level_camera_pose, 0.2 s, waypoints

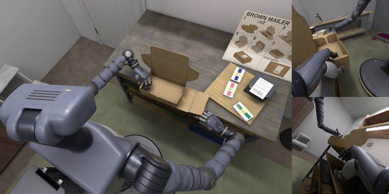R 222 962 285, -58 64 50, -49 -77 42, 43, tips 15 18 124, 21 76 125, 4 75 125, -13 77 122, -27 79 109. L -117 891 490, -8 88 -47, -89 16 43, 14, tips 17 -42 121, 20 -64 123, 4 -77 125, -13 -72 121, -27 -84 110. Base. Camera 1722, -10 90 42, 99 11 0
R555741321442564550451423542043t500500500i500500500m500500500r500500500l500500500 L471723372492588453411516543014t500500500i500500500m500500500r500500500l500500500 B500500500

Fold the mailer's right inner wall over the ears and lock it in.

R553732323443568546447427542044m500502500 L471726372490585447410515541001t500489496i500501500m500502499r500502500 B500500501
